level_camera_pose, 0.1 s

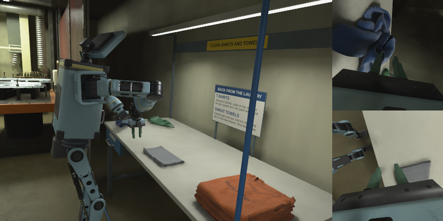R -178 505 1535, 5 100 4, 87 -6 50, 37. L -350 531 2130, -2 37 93, 4 -93 37, 29. Base. Camera 1404, 1 20 98, 100 -6 0
R456626634505600504587494550037 L413633782498537593504407537029 B500500500

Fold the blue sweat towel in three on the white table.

L413630777498541591504409541029
